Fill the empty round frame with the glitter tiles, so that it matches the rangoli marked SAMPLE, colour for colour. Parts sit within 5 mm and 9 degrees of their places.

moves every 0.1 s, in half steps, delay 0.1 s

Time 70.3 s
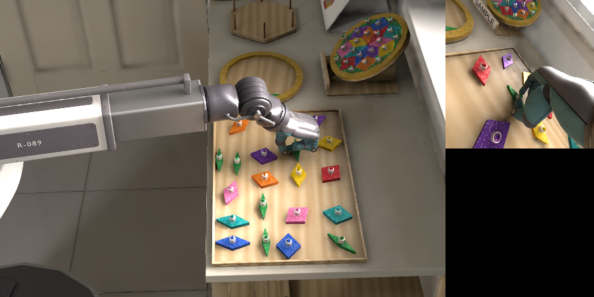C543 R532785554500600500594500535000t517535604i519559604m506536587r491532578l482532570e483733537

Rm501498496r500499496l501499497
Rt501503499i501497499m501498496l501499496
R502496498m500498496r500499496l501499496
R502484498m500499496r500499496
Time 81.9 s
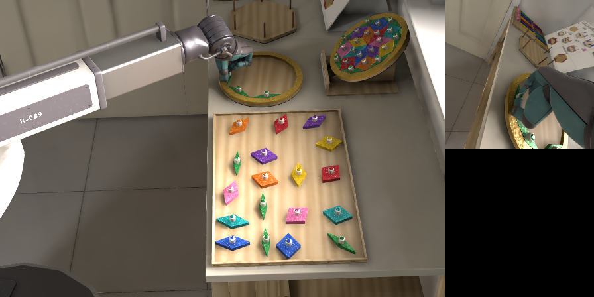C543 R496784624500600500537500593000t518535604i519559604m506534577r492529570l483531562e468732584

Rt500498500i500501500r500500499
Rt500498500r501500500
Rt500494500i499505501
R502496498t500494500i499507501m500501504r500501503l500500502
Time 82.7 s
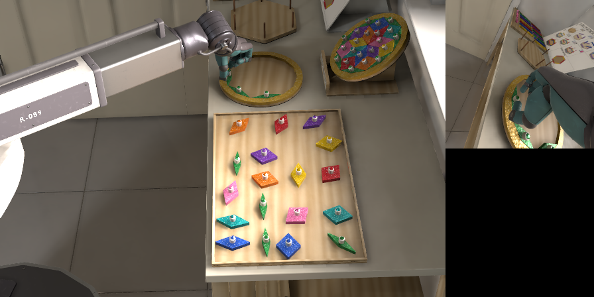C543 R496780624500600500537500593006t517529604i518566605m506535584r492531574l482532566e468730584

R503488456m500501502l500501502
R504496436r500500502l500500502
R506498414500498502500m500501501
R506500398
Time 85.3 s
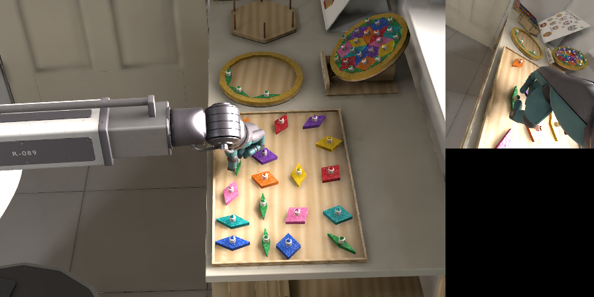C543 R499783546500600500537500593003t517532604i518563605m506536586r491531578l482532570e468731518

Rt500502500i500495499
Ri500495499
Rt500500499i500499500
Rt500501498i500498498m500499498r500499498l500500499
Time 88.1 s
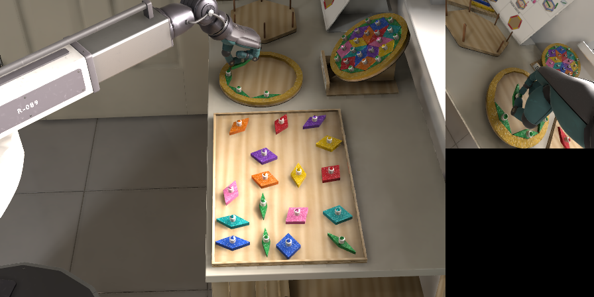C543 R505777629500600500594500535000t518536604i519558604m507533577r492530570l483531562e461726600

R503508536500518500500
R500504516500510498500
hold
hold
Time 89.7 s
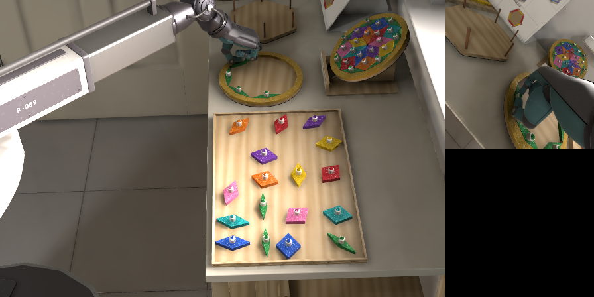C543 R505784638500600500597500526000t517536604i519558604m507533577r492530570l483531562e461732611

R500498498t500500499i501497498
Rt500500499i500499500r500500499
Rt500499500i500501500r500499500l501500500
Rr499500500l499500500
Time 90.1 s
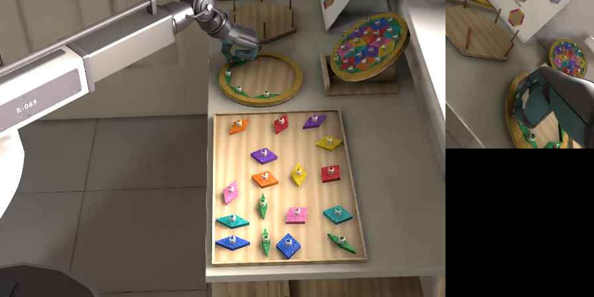C543 R505784638500600500597500526000t518535604i520558604m507533577r492530570l483531562e460732611

Rt500499500i500501500r500500499l499500500
Rt500499500i500501500l500500501
R502498498t500497500i499503500l501500500
R502496498t500494501i499507501m500501503r500501502l501501502
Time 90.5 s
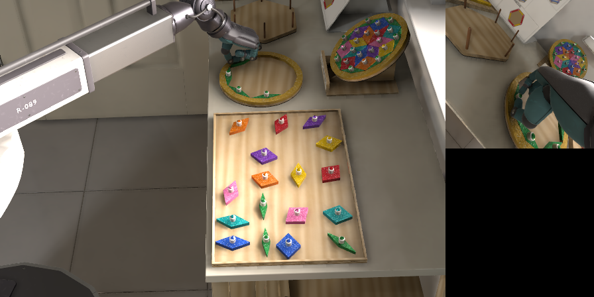C543 R505784638500600500597500526000t518534604i519560604m507533577r492530570l482531562e460732611

R502484498i499506501m500501505r500501503l500501505
R500472496t500498500m500501506l500501506
R502470490t500500499m500501505r499501503l500501506
R503476478r499501503
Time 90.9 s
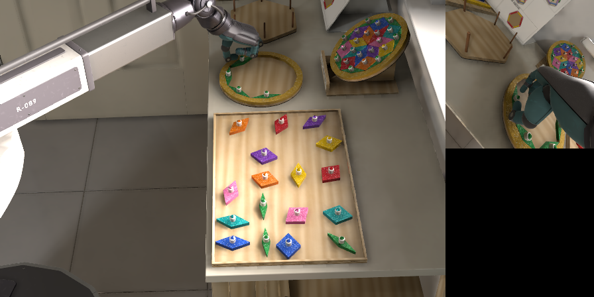C543 R505781638500600500597500526007t518528605i518566605m507534581r492531573l482531566e460730611

R503486456m500501503
R504494434m500501503r500500502l500501502
R506500412
R507500396
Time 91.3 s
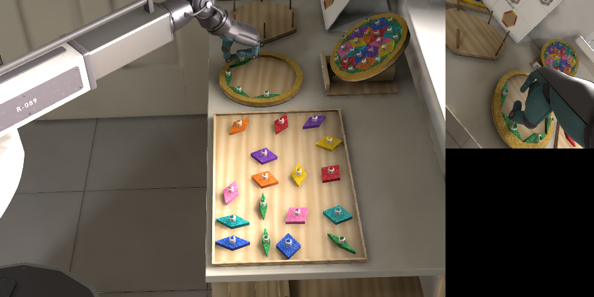C543 R505778630500600500597500526007t518529604i518567605m507535585r491532577l482532569e460727603

R507500388
R509500390500500500500
R509500390
R507500388
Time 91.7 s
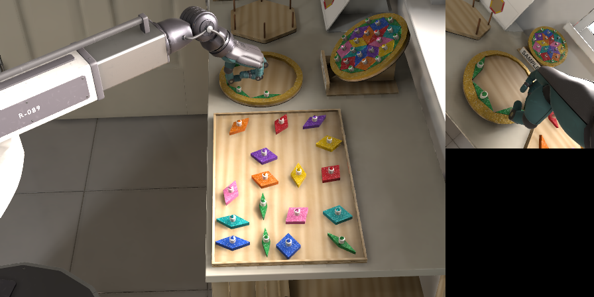C543 R507778608500600500596500526007t518529604i518567605m507536587r491531578l482532570e460727583

R507500388
R507500388
R509500390
R509500388
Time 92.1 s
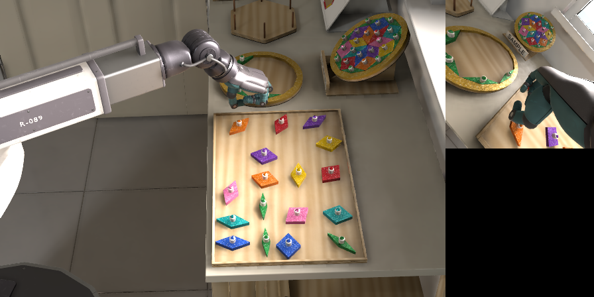C543 R508778584500600501596500526007t518529604i518567605m507536587r491531578l482532570e459727563

R507500388
R507500388
R507500390
R507500390
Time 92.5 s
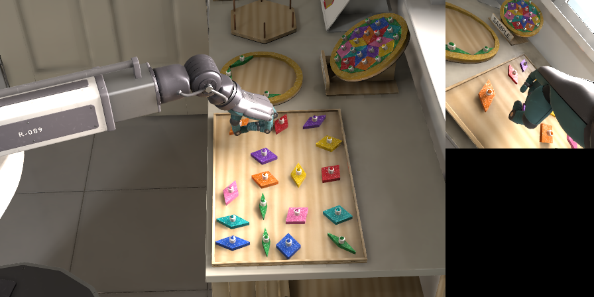C543 R509778561500600501596500526007t518529604i518567605m507536587r491531578l482532570e459727544

R507500390498502500500
R507500388
R507500388
R507500390
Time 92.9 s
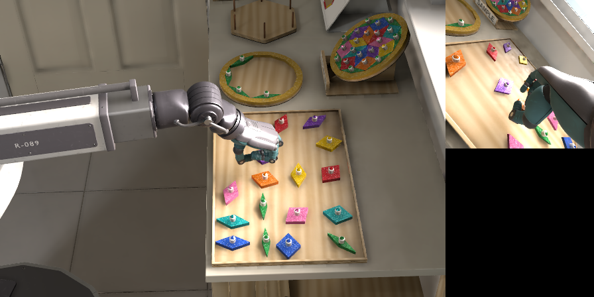C543 R510778538500600500597500526007t518529604i518567605m507536587r491531578l482532570e460727525

R508506402
R506512418
R505514442
R503510462
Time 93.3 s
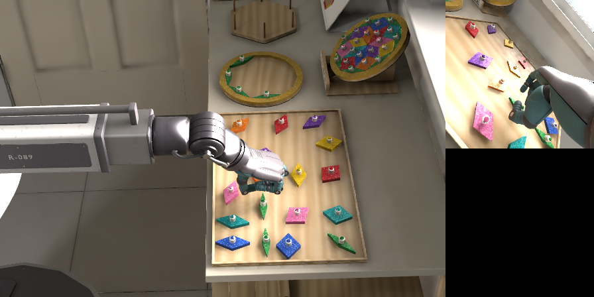C543 R511779518500600500597500526007t518529604i518567605m507536587r491531578l482532570e461728508

R502506480
hold
hold
hold
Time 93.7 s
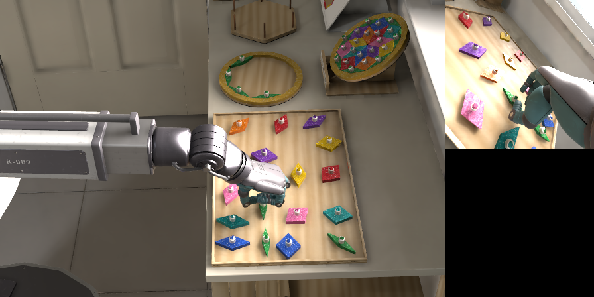C543 R512781513500600500597500526007t518529604i518567605m507536587r491531578l482532570e461730504

hold
R500512500t500502500i500498500
R500522500t500505500i500495499
R502520500
R502514500i501495499
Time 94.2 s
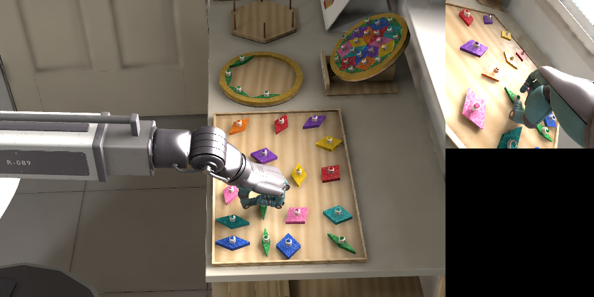C543 R511783513500600500597500526004t518531604i518565605m507536587r491531578l482532570e461731505

Rt500502500i501495499
hold
Rt500502500i500496499
Rt500500499i500499499m500500499r500500499
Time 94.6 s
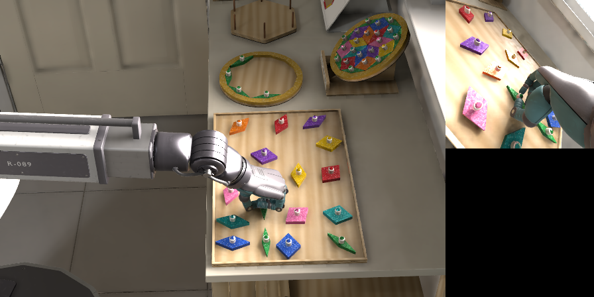C543 R512785513500600500597500526000t518534604i519559604m507536587r491531578l482532570e461733505

Rt500501498i500498499m500499497r500499496l501499497
Rt500502498i500497498m500498496
R500498498t500503499m500498496r500499496l502499496
R500486498m500498496r500499496l502499496
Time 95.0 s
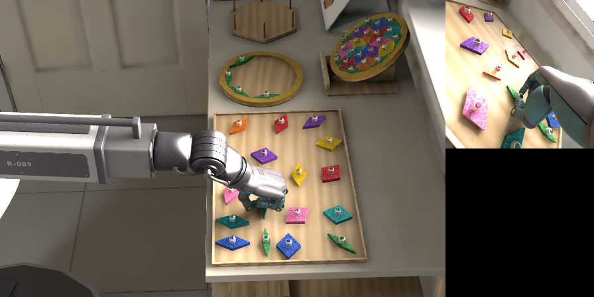C543 R512785513500600500597500526000t518535603i519558604m507535584r492531575l482532568e461733505

R500472500m500499496r500499496
R502466508r500499496l501500497
R506468518500498500500m500500497r500499496
R509476540500494500500
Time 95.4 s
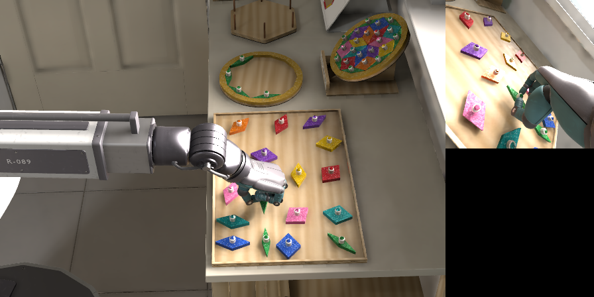C543 R512780514500600500597500526000t518536604i519559604m507533580r492530572l483531563e461729506

R514484562502492500500
R518492588502490500500
R522498601500490500500
R523500607500490500500
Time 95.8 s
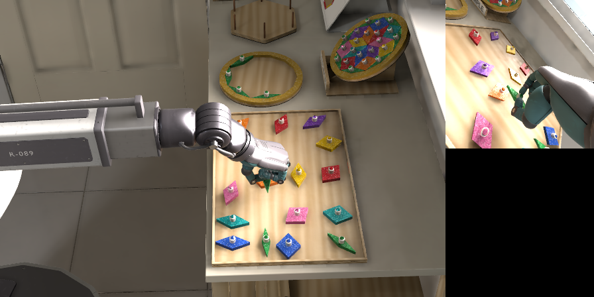C543 R514776527500600500595500531000t518536604i519559604m507533578r492529570l483531562e464726515

R523500609502490500500
R521500612502490500500
R523500609502490500500
R523500609502490500500
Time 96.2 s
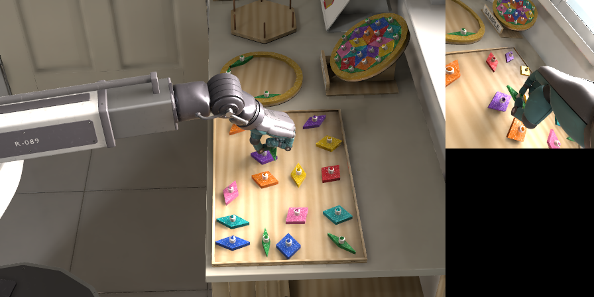C543 R519776550499600499593501537000t518536604i519559604m507533578r492529570l483531562e471726533

R523500609502492500500
R521498610502492498500
R523498609502490498500
R523498607502490500500
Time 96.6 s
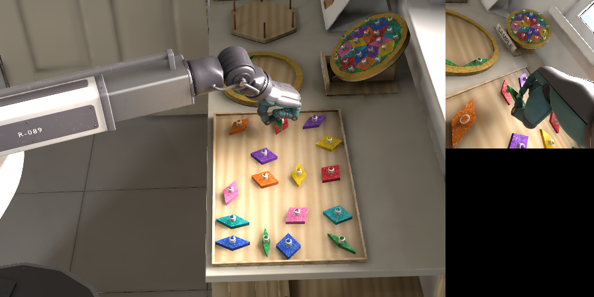C543 R524776574500600500590501543000t518536604i519559604m507533578r492529570l483531562e477726551

R523500607502490500500
R523500609502490500500
R523498607502490500500
R523498607502490498500
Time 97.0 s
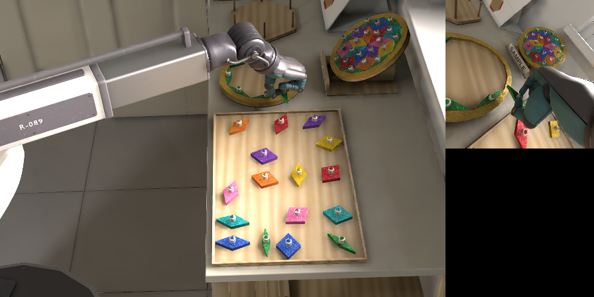C543 R529776597499600500587501550000t518536604i519559604m507533578r492529570l483531562e484726571

R521498608502492498500
R518504596502492500500
R516506578502490500500
R513508554502492500500
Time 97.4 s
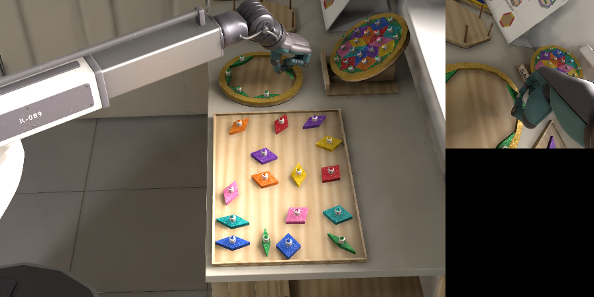C543 R533777619499600500583501555000t518536604i519559604m507533578r492529570l483531562e490726589

R509506534500494498500
R504504516
hold
R500500498502500500500
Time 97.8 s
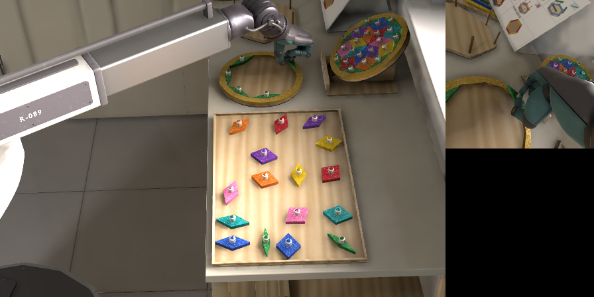C543 R535778628500600499581500559000t518536604i519559604m507533578r492529570l483531562e493727597

hold
hold
R500510496500498500500
R498520496
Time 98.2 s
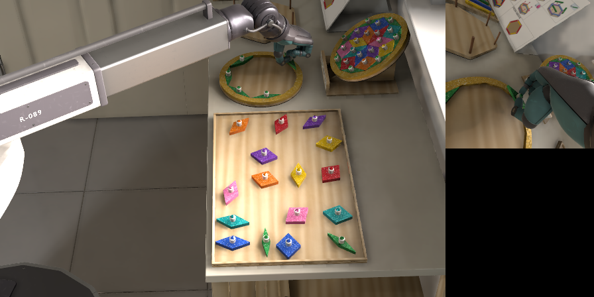C543 R535778628500600500581500559000t518536604i519559604m507533578r492529570l483531562e493727596

R498522498500498502500
R500516498
R502512498
R504508500
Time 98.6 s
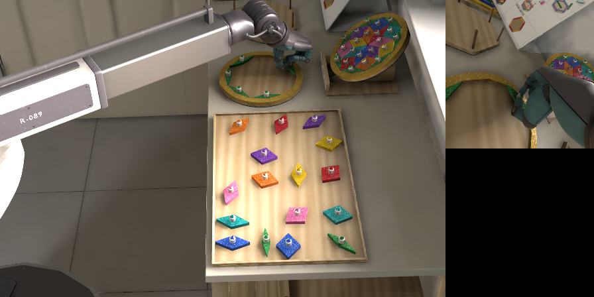C543 R535782628499600500580501560000t518536604i519559604m507533578r492529570l483531562e493731596

R504506500
R504504500
hold
hold
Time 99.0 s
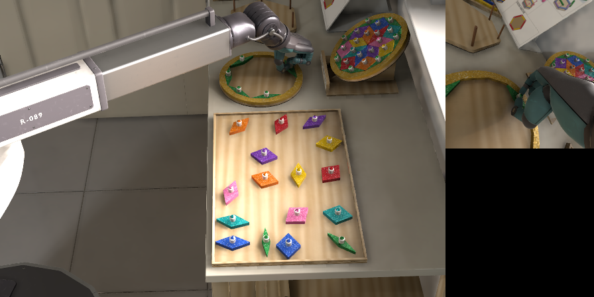C543 R535784628499600500580501560000t518536604i519559604m507533578r492529570l483531562e494732596

hold
Rt500501499i500498499r500500499
R500498498t499500500i500501500r500500501l500500501
Rt500499500r499500500l499500500
Rr500500499l501500500
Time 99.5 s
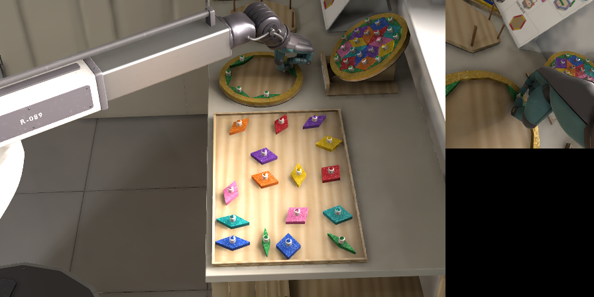C543 R535784628499600500580501560000t517536604i519560604m507533578r492529570l483531562e494732596

R502498498t500498500i500501500r500500499l501500500
Rt500498500l501500500
Rt500494501i499505501m500500501r500500501
Rt500495500i499506501m500501503r500501503l500500503
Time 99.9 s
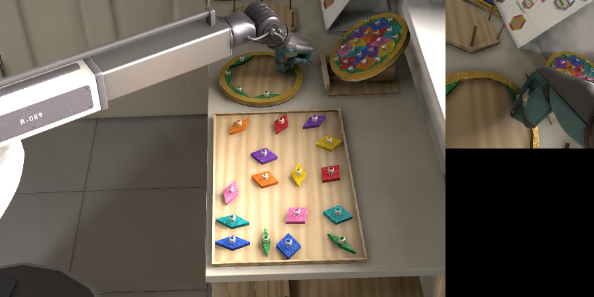C543 R535784628499600500580501560000t517533604i519561604m507533578r492529570l483531562e494732596

Rl500501506
R500490498m500501503r500501503
R500476498m499501503r499501503l500501505
R500468492m499501503r499501503l500501502
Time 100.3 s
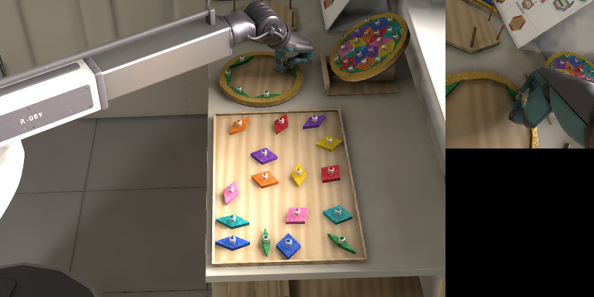C543 R535783628499600500580501560006t518529604i518567605m507534581r492530574l482531567e494732596

R498472484m500501503r499501503l500501502
R495482464m500501503l500501502
R493492442m500501503r500500501
R488498418500498500500l500500502
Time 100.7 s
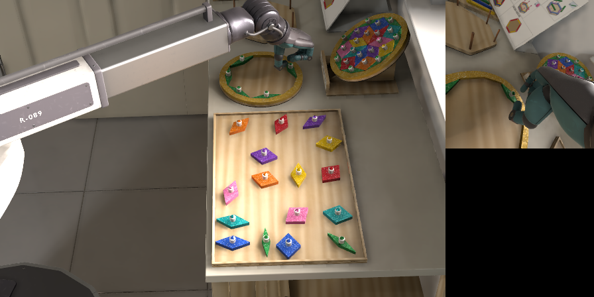C543 R534778623499600500580500560007t518529604i518567605m506535585r491531578l482532569e493727593

R486500400
R483500390
R483500386
R483500384
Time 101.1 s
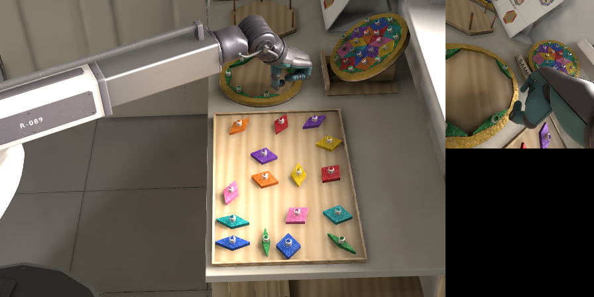C543 R531778603500600500579500561007t518529604i518567605m506536586r491531579l482532570e489727576

R483500386
R483500386
R483500386
R483500386
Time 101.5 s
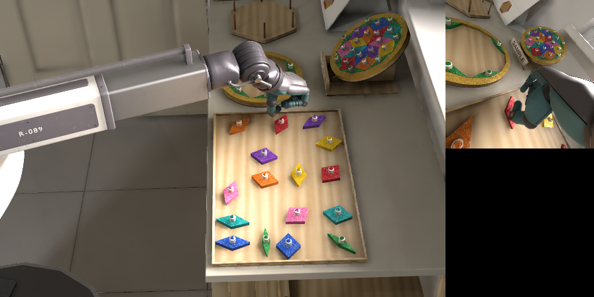C543 R527778579500600500579500561007t518529604i518567605m506536586r491531579l482532570e484727555

R483500386
R483500386
R483500386498498500500
R483500386
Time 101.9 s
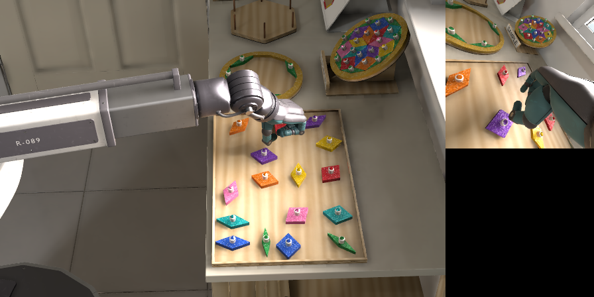C543 R523778555500600501579500561007t518529604i518567605m506536586r491531579l482532570e479727534

R483500386
R483500386
R483500388
R483500386
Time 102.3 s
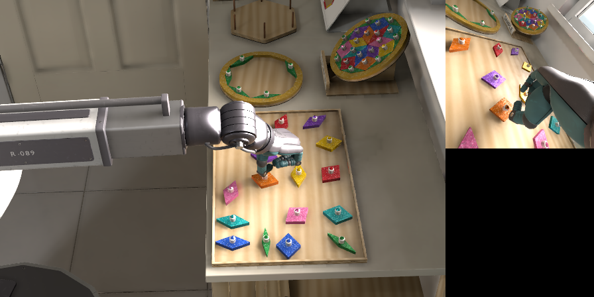C543 R519778532500600500579500562007t518529604i518567605m506536586r491531579l482532570e475727515

R481500386
R481500386
R483500386
R485504394
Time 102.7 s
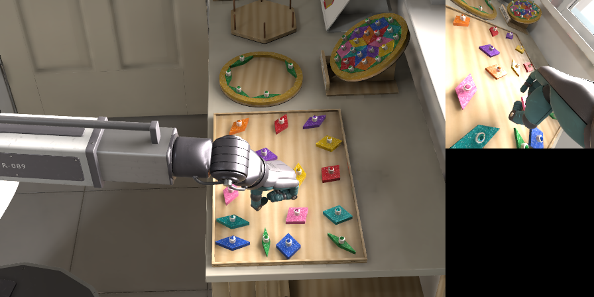C543 R515778508500600500579500562007t518529604i518567605m506536586r491531579l482532570e471727495

R488510408
R490512432500498502500
R493512454
R497508474
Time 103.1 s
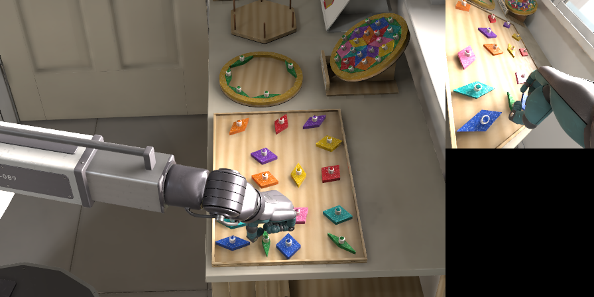C543 R512780491500600501578500562007t518529604i518567605m506536586r491531579l482532570e469729479

hold
hold
R500500500
hold
R500502500t500502500i500498500
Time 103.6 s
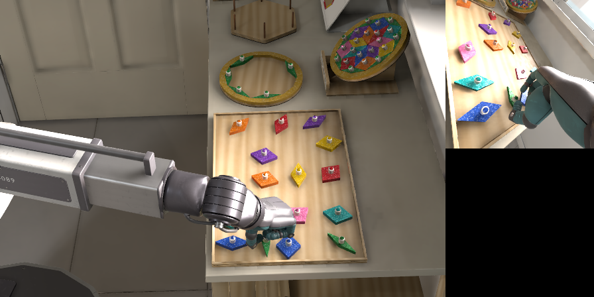C543 R512780489499600500578500562007t518529604i518567605m506536586r491531579l482532570e469729476

R502514500t500505500i501495499
R502524500
R502522500i501495499
R500512500i500496499
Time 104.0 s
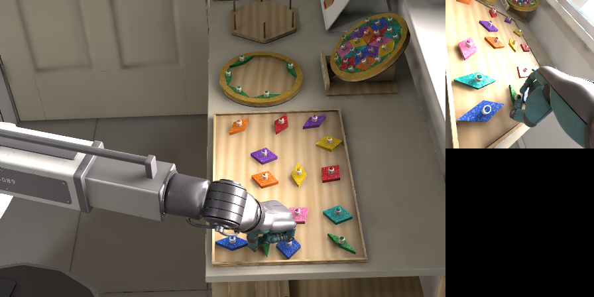C543 R512784489499600500578500562001t518533604i519563604m506536586r491531579l482532570e469732477

R500506498t500501500i500496499
Rt500502500i500496499
Rt500503500i500498500
Rt500501499r500500499l501500500
Rt500501498i500498499m500499497r500499496l501500497
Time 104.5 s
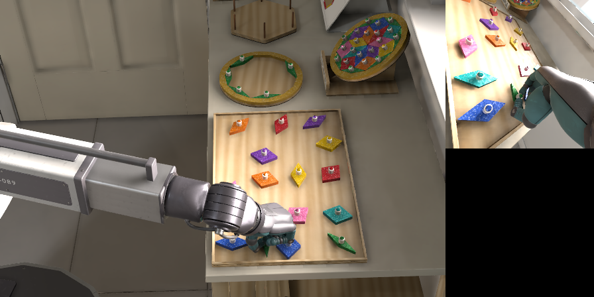C543 R512785489499600500578500562000t517535604i519559604m506536586r491531579l482532570e469733477

Rt501502498i501496498m500498496l502499496
Rm500498496r500499496
Rm500498496r500499496l501499496
R500490500m500499496r500499496
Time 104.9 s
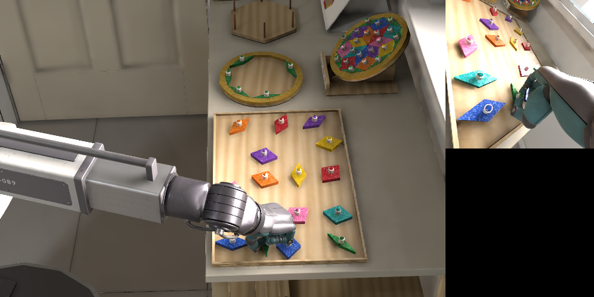C543 R512785489499600500578500562000t518535604i519558604m506534582r491530575l483531566e469733477

R500476500t499502499r500499496
R502468504500502498500m500500497r500499496l501501499
R502466512
R505472532500506500500
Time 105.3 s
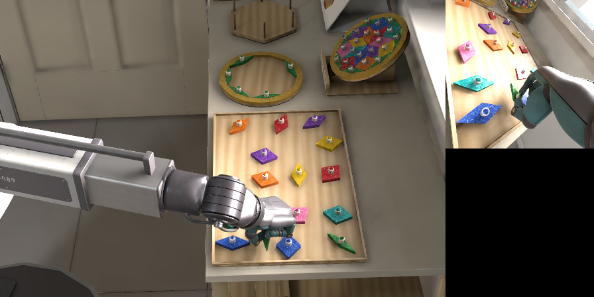C543 R512780490500600500579500562000t518536604i519558604m506533578r492529571l483531563e469730477

R509482552500510502500
R514490574500512500500
R516496592500514500500
R517500604500514500500
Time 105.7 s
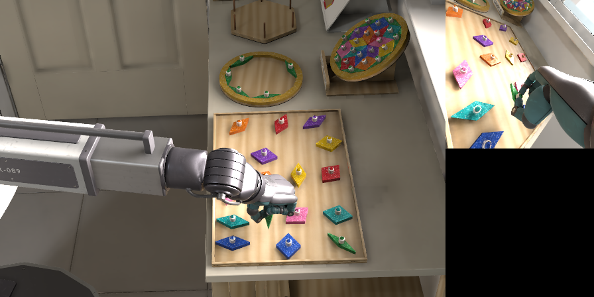C543 R514776503500600500583500556000t518536604i519558604m507533578r492529571l483531562e469726487

R519500606500512500500
R519500606502512498500
R519498606502512498500
R517500606502512500500
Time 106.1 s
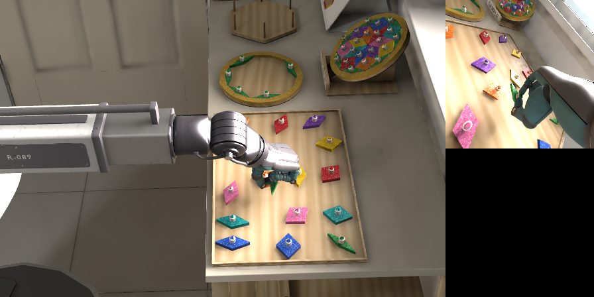C543 R518776525500600500588500548000t518536604i519558604m507533578r492529571l483531562e471726507

R517500606502512500500
R519500606500514500500
R519498604500514498500
R517498606502512498500
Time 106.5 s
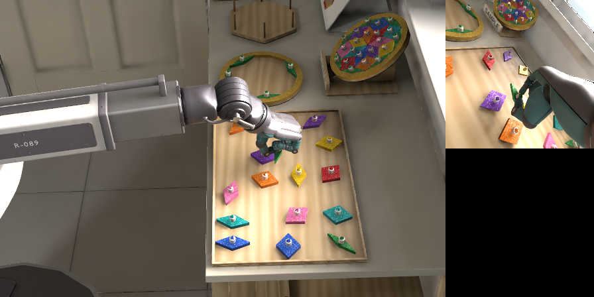C543 R522776548499600499592501539000t518536604i519558604m507533578r492529571l483531562e473726528

R517500606502512500500
R519500604502512500500
R519498604500512500500
R517498604500512498500
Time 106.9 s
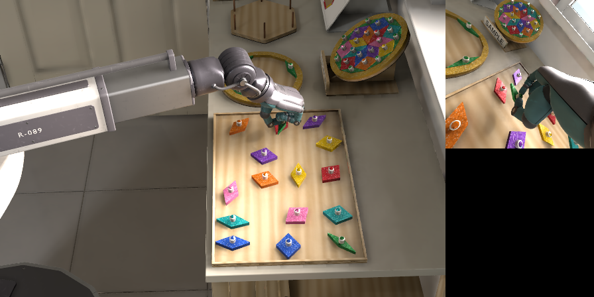C543 R526776570499600500595501530000t518536604i519558604m507533578r492529571l483531562e476726549

R517498606502512498500
R519500606502512500500
R519500604502512500500
R516502596500512500500
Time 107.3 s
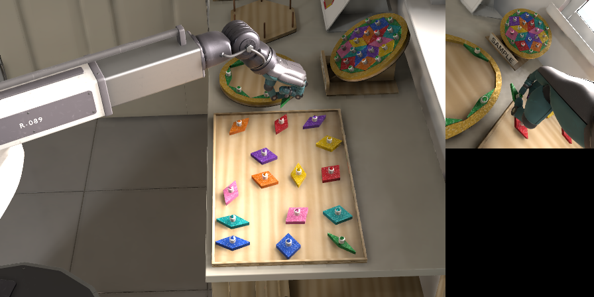C543 R530776593499600500598501522000t518536604i519558604m507533578r492529571l483531562e480726570

R514506582500514500500
R512508562502512498500
R507508542502508498500
R503504522500504500500
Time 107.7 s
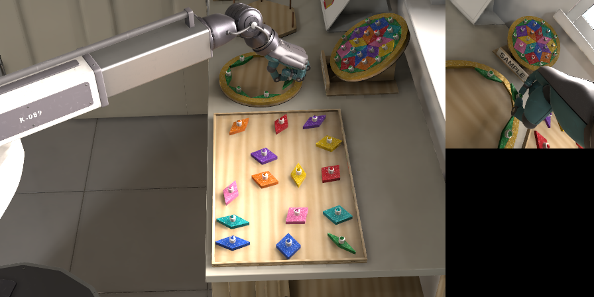C543 R533778609500600500599500513000t518536604i519558604m507533578r492529571l483531562e484727588

hold
R502500498
hold
hold
hold
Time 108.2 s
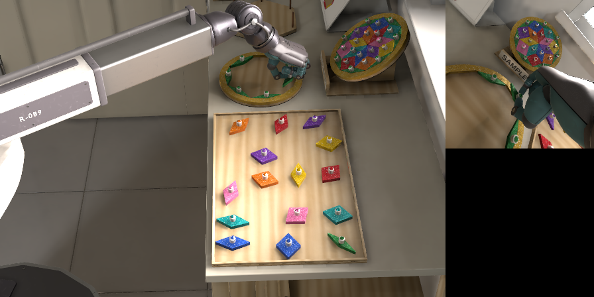C543 R533778611500600500599500512000t518536604i519558604m507533578r492529571l483531562e484727592

R500510498502498500500
R500520498
R500522498500498500500
R500518498
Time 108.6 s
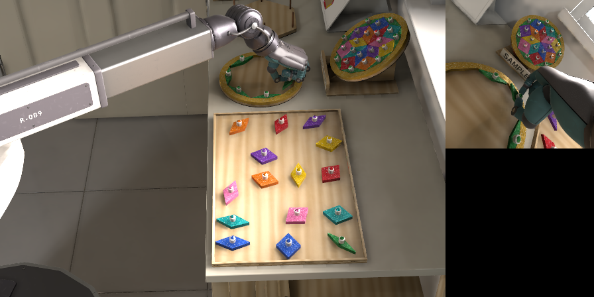C543 R533781611500600500599500513000t518536604i519558604m507533578r492529571l483531562e484729591

R502512498
R502508498
R504506496
R504506496
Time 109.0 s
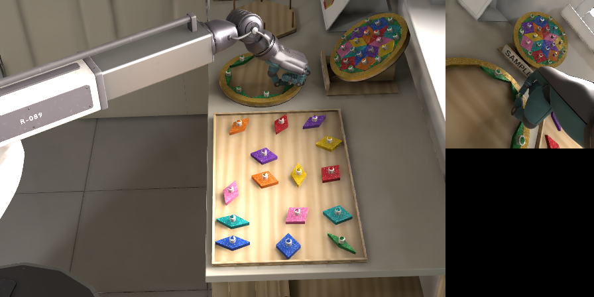C543 R533784611500600500599500513000t518536604i519558604m507533578r492529571l483531562e484732591

hold
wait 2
R500498498t500501500i500498499l501500500
R502496498t501500500i500499500r500500501l500500501
Rt500499500i500501500r500500501l500500501
